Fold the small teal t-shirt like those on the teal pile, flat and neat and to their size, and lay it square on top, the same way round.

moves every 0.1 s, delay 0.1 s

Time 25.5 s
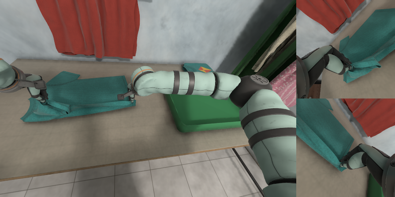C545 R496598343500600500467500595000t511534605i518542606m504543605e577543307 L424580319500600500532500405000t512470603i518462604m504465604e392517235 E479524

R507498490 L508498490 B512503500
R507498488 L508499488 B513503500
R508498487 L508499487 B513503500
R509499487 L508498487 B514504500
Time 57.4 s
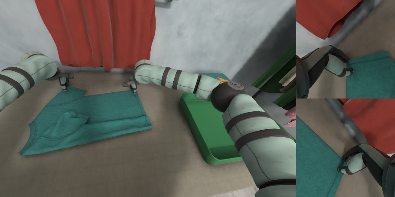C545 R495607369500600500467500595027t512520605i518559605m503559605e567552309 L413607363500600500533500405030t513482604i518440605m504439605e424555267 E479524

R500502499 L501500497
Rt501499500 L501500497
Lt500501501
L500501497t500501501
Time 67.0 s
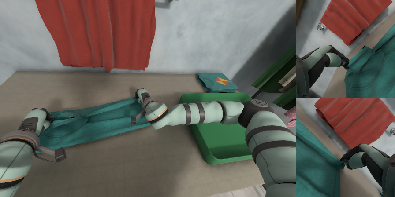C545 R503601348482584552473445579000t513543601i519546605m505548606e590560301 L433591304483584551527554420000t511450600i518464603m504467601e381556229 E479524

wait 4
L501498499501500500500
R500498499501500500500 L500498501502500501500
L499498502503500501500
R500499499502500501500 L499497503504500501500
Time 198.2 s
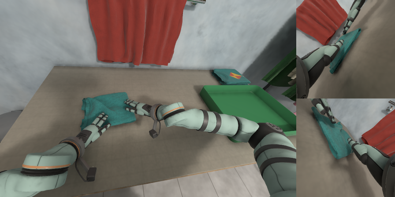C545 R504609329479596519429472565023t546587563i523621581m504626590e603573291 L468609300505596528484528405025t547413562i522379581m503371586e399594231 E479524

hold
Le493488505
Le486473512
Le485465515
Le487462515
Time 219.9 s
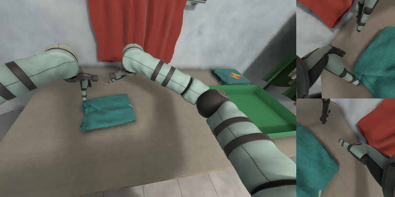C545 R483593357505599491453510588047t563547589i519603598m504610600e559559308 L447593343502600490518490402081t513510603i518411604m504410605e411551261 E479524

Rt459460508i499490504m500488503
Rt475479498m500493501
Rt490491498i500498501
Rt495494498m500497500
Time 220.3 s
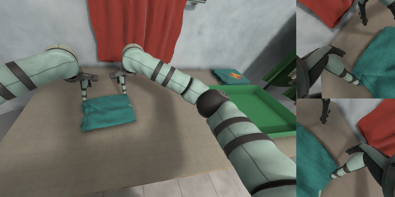C545 R483593357505599491453510588081t516494605i518589604m503592605e559559308 L447593343502600490518490402081t513510603i518411604m504410605e411551261 E479524

hold
hold
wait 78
Rt500503501m500499500 Lt500497501i500502501
R501500499t500508501i500494501m500494500 L501499499t500490501i500509501m500506500
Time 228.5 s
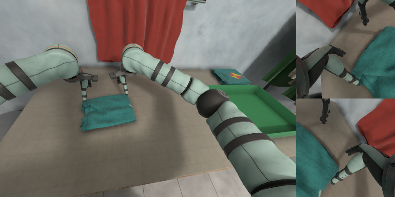C545 R483593357505599491453510588081t513489603i518589604m503590605e559559308 L447593343502600490518490402081t513510603i518411604m504410605e411551261 E479524

R501501499t500513501i500489501m500488500 L501501500t500485501i500515501m500512500
R501501499t500512501i500488501m500488500 L501502500t500487500m500512500
R501502498499500500500t500510501i500488500m500488500 L501502500499500500500t500490500i500511500m500512500
R501502498i500489500m500488500 L501502500t500489500i500512500m500512500
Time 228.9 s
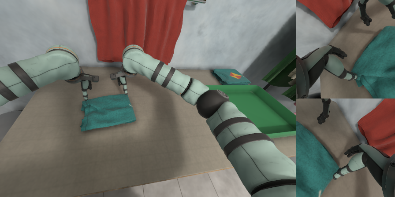C545 R484594357505599491453511588060t513504606i518576606m503577605e559560308 L448594344502599490518489402058t513495604i518426605m504423605e412551261 E479524

R501502499t500503498i500489500m500488500 L501502499t500493500i500512500m499512500
R501502499t500506499i500490500m500489500 L500502499t500495500i500505500m499511500
R501503499t500509499i500495500m500495500 L500503500t500496500i500504500m500505500
R500503499500501500500t499500500i500499500m500499500 L501503500m500504500
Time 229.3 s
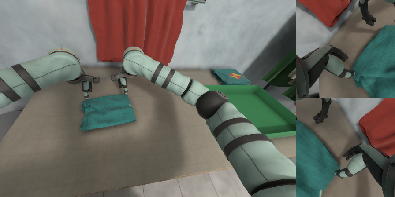C545 R484596357505599490453511588044t513508605i518565606m503565605e559560308 L448596344502599489518489402040t513488605i518436605m503435605e412552262 E479524

R500502498t500505500i500495500m500497500 L501503499499500499500t500497500
R501502498t500501500i500498500m500498500 L501503499i500502500
R501503499499500499500t500505500 L501503499t500493499i500505499m500503499
R501503499t500502500i500500499 L501503499t500498500i500499500m500500499
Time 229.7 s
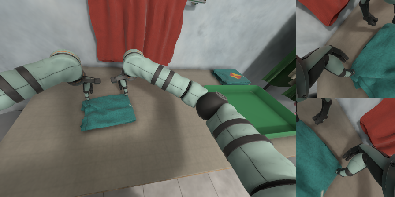C545 R484598357505599490454511588037t513512605i518561606m503562605e560561308 L448598344503599488518488402035t513485605i518438605m503438605e413553262 E479524

R500503499500500500500t500508499i500496499m500497499 L500504499i500498500m500499500
R500503499t500502500i500501500m501500500 L500504498t500502500
R500504498m500501500 L500503498i500499500
R500504498t500499500 L500503499
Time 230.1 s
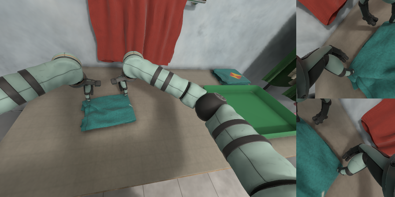C545 R484601357505599489454512588032t513517604i518561605m504562605e559563307 L448600344503599488518488402034t513483604i518438605m503437605e413555262 E479524

R501504499i500501500 L500504499
R501504499 L500505499
R500505498 L500505498
R500505498 L500505498
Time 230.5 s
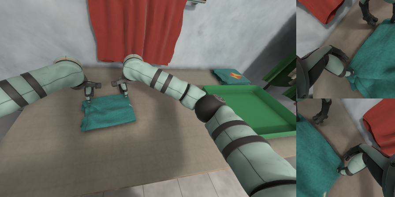C545 R484603357505599489454512588034t513516604i518562605m503563605e559564307 L448603344502599488518488402034t513484604i518438605m503437605e413556262 E479524

R500504499 L500504499
R500502499 L500502499
hold
hold
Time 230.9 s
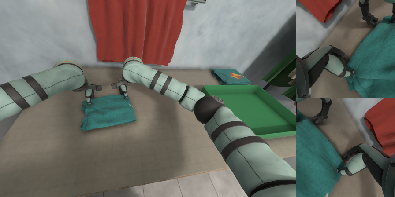C545 R484605357505599489454512588034t513516604i518562605m503563605e559565307 L448605344502599488518488402034t513484604i518438605m503437605e413557262 E479524

hold
R500500499
R501501499 L500500498
R501502498
R500502498 L500500499
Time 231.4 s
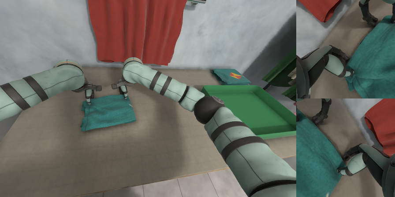C545 R484606357505599489454512588034t513516604i518562605m503563605e559565307 L448605344502599488518488402034t513484604i518438605m503437605e413558262 E479524

Rt499500501
R501501499 L501500499
R501502499t500501501 L501500499
L500500498
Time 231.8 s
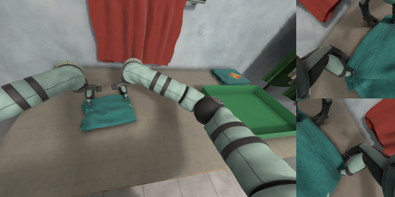C545 R484606357505599489454512588034t512516605i518562605m503563605e559566307 L448606345502599488518488402034t513484604i518438605m503437605e414558262 E479524

L500501498
hold
Lt500500501
Rt500500499
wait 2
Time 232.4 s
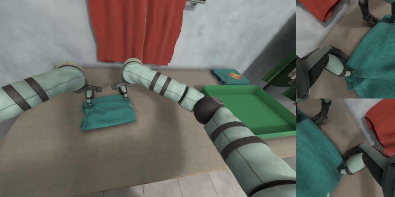C545 R484606357505599489454512588034t513516604i518562605m503563605e559566307 L448606345503599488518488402033t513483605i518438605m503437605e413558262 E479524

hold
R501501499t500504500i500495500m500495500 Lt500494500i500505500m500505500
R501501497 L501500497
R502501496i500495500 L501500496t500493499i500505500m500505500
R502501496t500504500i500495500m500495500 L501500496t500493499i500505500m500505500
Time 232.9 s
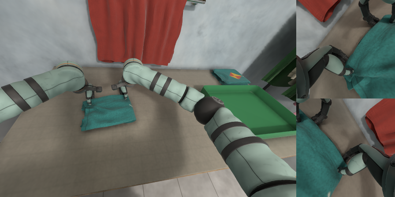C545 R484606357505599489454512588027t512519604i518558605m503558605e560566307 L449606344503599488518488402025t512480605i518442605m503442605e413558262 E479524

R501501497i500495500m500495500 L501501497i500505500m500505500
R501501497t500502501i500495500 L501501497i500505500m500505500
R502501496t500502501i500495500m500495500 L501500496t501496500i500505500m500505500
R502501496t501503501i500495500m500495500 L501501496i500505500m500505500
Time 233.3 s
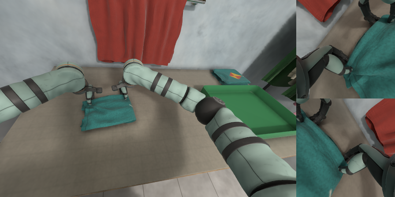C545 R485606355505599489454512588017t512523604i518553606m503553605e561566307 L449606343503599488518488402015t512475604i518447605m503447605e412558261 E479524

R501502496t501503500i500494500m500495500 L501501496t501497500i500506500m500505500
R502502496t501503500i500494500m500495500 L501501495t501496500i500506500m500506500
R502501496t501504500i500493499m500495500 Lt501496500i500507499m500506499
Ri500492499m500494500 Li500508499m500506499
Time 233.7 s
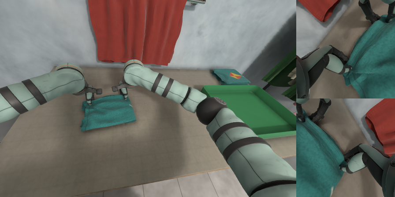C545 R485606354505599489454512588010t512527604i518549606m503549606e561566307 L449606342502599489518488402008t512471604i518451606m503452606e411558261 E479524

Rt500503501i500492499m500494500 Lt501496500i500508498m500506499
Rt500504500i500493498m500494499 L501502498t501500500i500503499m500506500
Rt500505500i499492498m500493499 Lm500507499
Rt501503499i499497499m500496499 Lt501497500i499504499m501503499
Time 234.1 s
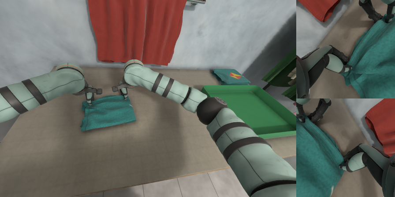C545 R485606354505599489454512588004t512528605i519544606m503544606e562566307 L449606342502599489518488402005t512472605i518453606m503456607e411558261 E479524

R500502499t501509497i499493498m501496498 L500501498t501490497i499508497m501504497
R500501499t502516495i498489496m501494497 Lt502484495i499512496m501505496
Rt502520493i498486494m501493496 Lt502481493i499515494m501507496
hold
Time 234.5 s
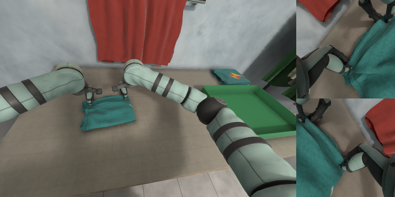C545 R485605354505599489454512588002t512528605i517542605m503543606e561566307 L449606342502599488518488402004t512471605i519455606m504456606e411558261 E479524

hold
Rt502520493m500493496 L501502499i496512495
Rm500492496
hold
hold
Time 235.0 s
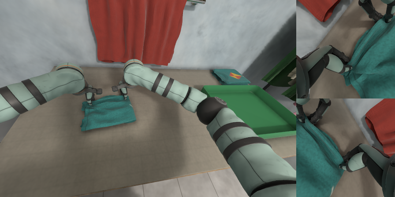C545 R485606354505599489454512588002t512528605i520542605m503543606e561566307 L449606342502599488518488402004t513472605i520456606m504455606e411558261 E479524

hold
Rt502521493
L500501498
R501499498 L500499498
R501496498i497487494m502492496 L501497498
R500494498 L501494498
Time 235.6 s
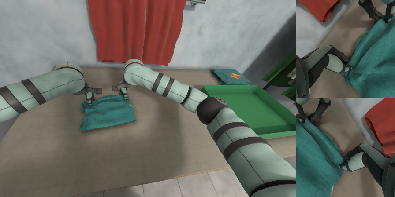C545 R485605354505599489454512588001t512529605i519542606m502543606e562565307 L450605341503599488518488402004t513472605i520456606m504455606e411558261 E479524

R501492497 L501491497499501500500
R501490497500500499500 L501489496
R501488497 L500488497
R501489497 L500489497
